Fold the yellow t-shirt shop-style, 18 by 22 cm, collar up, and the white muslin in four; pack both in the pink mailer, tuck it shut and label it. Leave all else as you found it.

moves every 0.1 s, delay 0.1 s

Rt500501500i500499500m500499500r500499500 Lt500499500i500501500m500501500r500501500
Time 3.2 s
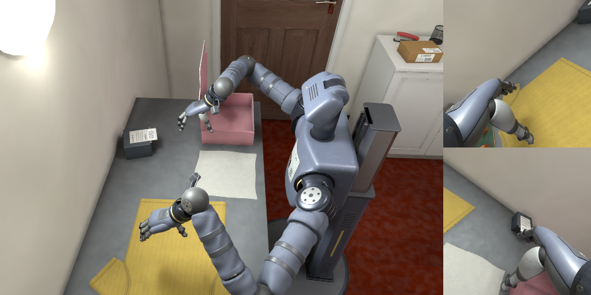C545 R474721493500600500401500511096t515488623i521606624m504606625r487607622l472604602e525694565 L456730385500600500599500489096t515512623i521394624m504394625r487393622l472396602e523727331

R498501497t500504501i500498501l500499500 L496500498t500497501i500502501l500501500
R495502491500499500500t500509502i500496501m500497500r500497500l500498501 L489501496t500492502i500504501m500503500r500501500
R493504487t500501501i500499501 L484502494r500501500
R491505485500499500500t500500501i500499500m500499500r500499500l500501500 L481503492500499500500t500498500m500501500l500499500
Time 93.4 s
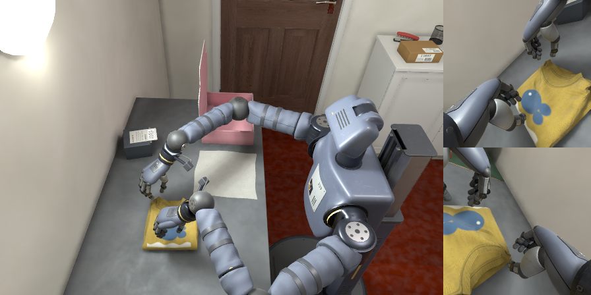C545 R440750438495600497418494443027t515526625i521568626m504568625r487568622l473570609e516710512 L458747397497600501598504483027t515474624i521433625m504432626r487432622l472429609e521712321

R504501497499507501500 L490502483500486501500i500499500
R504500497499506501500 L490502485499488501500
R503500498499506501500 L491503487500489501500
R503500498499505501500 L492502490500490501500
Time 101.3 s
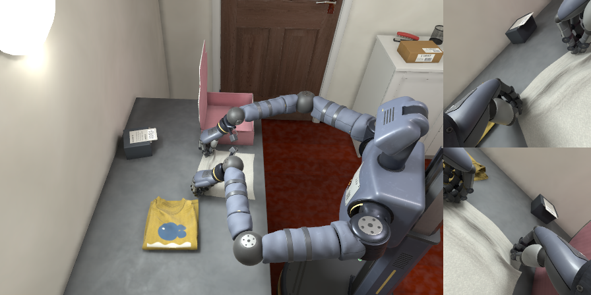C545 R485765503494600499401494490000t515544625i522554627m504551626r487547621l473549609e587718534 L482766454494600502597506476000t517454620i521443623m504442623r488444622l473442609e519721367

Rt501514495i498488496m500494498
Rt502519493i498486495m501494497
Rt502519493m501494497
Rm501494497 Lt500497499
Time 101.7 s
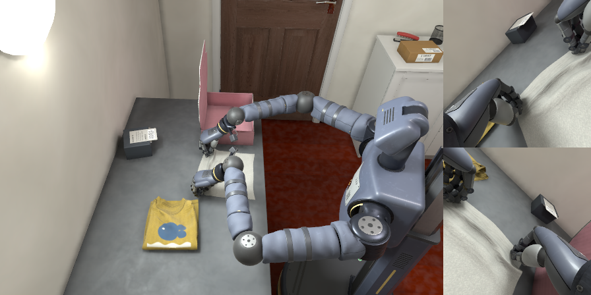C545 R485765503494600499401494490000t515545625i522552626m504549626r487547621l473549609e587718534 L482766454494600502597506476000t517454620i521443623m504442623r488444622l473442609e519721367

hold
R500505502
R500503501t501511496i498492497m500498498r500503501l499502500 L499501500m500502500
R500501501t501503498i499497498m500501499r500504500l500504500 L499499500r500501500
R500498501t500492500i500508501m500507500r500508500l500507500 L499496500i499504499l500501500
R501495500t500497499i500501499m500503500r500504500l500504500 L500493500
R501493499t501492499i500507499m500508500r500508500l500508500 L500492500
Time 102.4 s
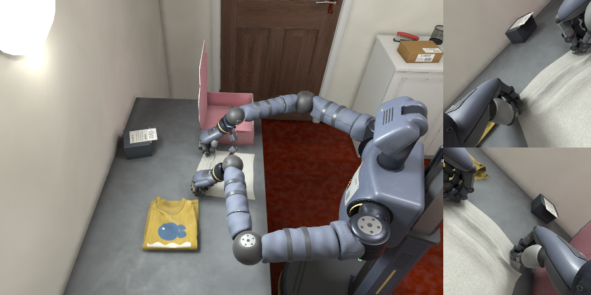C545 R485765503495600499401495490000t515542625i521552626m504551625r487551621l473553609e587718534 L482765454495600501597505476000t516454620i521443623m504444624r488445622l473442609e519720367

R501493499t501497500i500504500m500503500r500503500l500504500 L500492500t500498500i500503499
R500495499t500493500i500511500m500507500r500508500l500507500 L500495500t500502501i500501500m500498501r500498500l500498500
R500497499t500497500i500505500m500503500r500504500l500504500 Lt499511503i500495501m500494501r500493500l500493500
Rt500493500i500507499m500507500r500507500l500507500 L500499500t499516504i500493502m500492502r500491500l500493500
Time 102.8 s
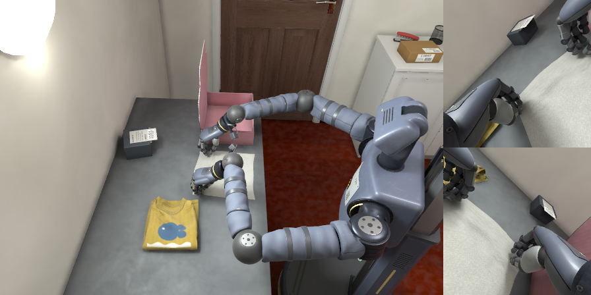C545 R485762503495600499401495490007t515536624i521558626m504558625r487558621l472560609e587717535 L482762454495600501597505476000t516455621i521443624m504444624r488445622l473443609e519719367

R501499499t500496500i500502499m500503500r500503500l500504500 L500498500i500493501l500492500
R501498500t500493500i500506500m500506500r500506500l500506500 L500498500t500510502i500493501m500494501r500493500l500493500
R500498500t500496500 L500498500t500505500i500496500r500496500
R500499499t500494500i500506500m500506500r500506500l500506500 Lt500506500i500495500m500494500r500494500l500494500
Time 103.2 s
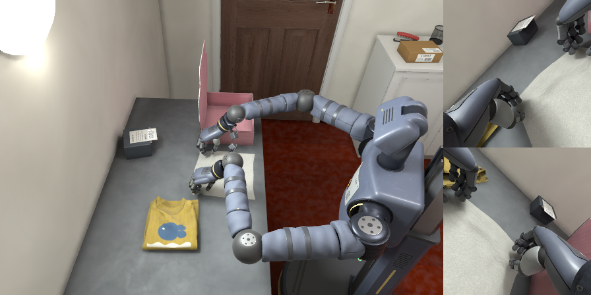C545 R485762503495600499401495490019t515530624i521564625m504564625r487564621l472567609e587716535 L482762454495600501597505476020t515470625i521436625m504436626r488435622l473433609e519719367

R501499499l500504500 L500499500t500503500i500498500m500498500r500498500l500498500
Rt500494500i500505500m500505500r500505500l500505500 L500499500t500506500i500495500m500495500r500495500l500495500
R500499500t500496500m500504500 L500498500t500504500m500497500r500497500l500497500
R500499499t500495500i500505500m500505500r500505500l500505500 Lt500506500i500494500m500494500r500494500l500494500
